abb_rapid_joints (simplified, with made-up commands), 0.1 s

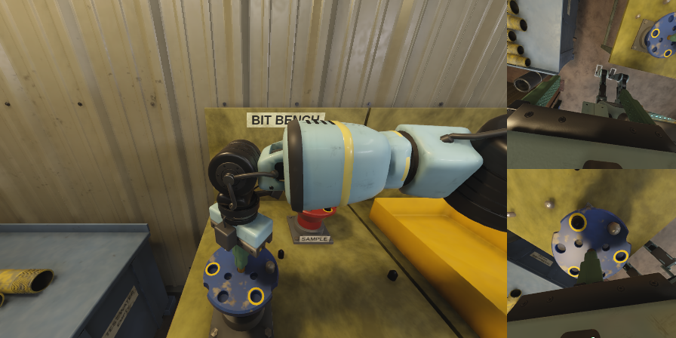R joints 145 9 -101 92 -67 82 -62, 466 25 162, 1 0 -100, -62 -78 -1, 0. L joints 36 133 36 113 -33 100 -138, 315 296 383, 0 0 -100, 0 -100 0, 110. Torso joints 337. Base. Head 0 24. Camera 230 0 472, 91 0 -41, 0 -100 0
T_ROB_R: MoveAbsJ [145.5,8.6,-100.7,92.3,-67.2,82.4,-61.5], v10, fine, tool0;
T_ROB_R: g_MoveTo 0.0;
T_ROB_L: MoveAbsJ [36.3,133.4,35.8,113.0,-33.4,100.4,-138.3], v10, fine, tool0;
T_ROB_L: g_MoveTo 110.0;
Set_torso [337.0];
Set_base [0.0,0.0,0.0];
Set_head [0.0,24.2];

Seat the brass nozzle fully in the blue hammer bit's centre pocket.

T_ROB_R: MoveAbsJ [146.3,10.5,-99.9,92.9,-66.6,83.9,-62.5], v100, fine, tool0;
T_ROB_R: g_MoveTo 0.2;
T_ROB_L: MoveAbsJ [36.3,133.5,35.8,113.0,-33.4,100.4,-138.3], v10, fine, tool0;
